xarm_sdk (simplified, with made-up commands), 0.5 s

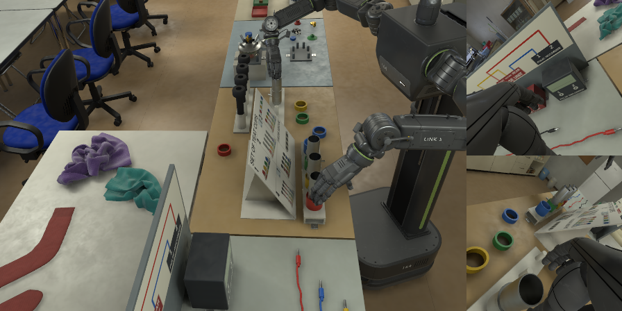R 404 -427 173, 0 0 -100, 18 98 0, 68, tips 13 -1 105, 17 79 106, 3 79 106, -11 80 103, -23 81 90. L 562 440 356, 0 0 -100, -100 0 0, 81, tips 13 10 103, 18 -89 104, 3 -90 105, -11 -90 102, -24 -88 86. Base. Camera 927 1072 1140, -14 -73 -67, -96 26 -8
right.set_servo_cartesian([404.0, -427.3, 173.2, 179.8, 0.0, 169.6])
right.set_gripper_position(713)
right.move_thumb(12.9, -1.1, 104.6)
right.move_index(17.5, 79.0, 105.6)
right.move_middle(3.0, 79.3, 105.8)
right.move_ring(-10.8, 79.6, 102.5)
right.move_little(-23.2, 80.5, 89.6)
left.set_servo_cartesian([562.0, 440.0, 355.9, 179.9, 0.0, -90.0])
left.set_gripper_position(850)
left.move_thumb(12.6, 10.3, 103.3)
left.move_index(17.7, -89.0, 104.3)
left.move_middle(3.3, -89.6, 105.2)
left.move_ring(-10.5, -90.1, 102.1)
left.move_little(-23.7, -87.9, 85.7)
base.move(0.0, 0.0, 0.0)

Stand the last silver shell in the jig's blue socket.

right.set_servo_cartesian([404.6, -425.4, 172.8, 179.9, 0.0, 169.6])
right.set_gripper_position(716)
right.move_thumb(13.0, -0.5, 104.5)
right.move_index(17.4, 79.1, 105.6)
right.move_middle(3.0, 79.4, 105.9)
right.move_ring(-10.8, 79.8, 102.5)
right.move_little(-23.7, 80.4, 89.4)
left.set_servo_cartesian([562.0, 439.7, 356.1, 179.9, 0.0, -90.0])
